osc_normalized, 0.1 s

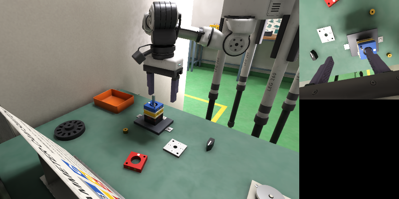R 685 105 153, 0 0 -100, 39 -92 0, 74. Base. Camera 945 510 390, -41 -78 -47, -88 48 -1

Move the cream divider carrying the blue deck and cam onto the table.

[-0.008, -0.097, -0.016, 0.000, 0.000, 0.000, -0.35, 0.000, 0.000, 0.000]
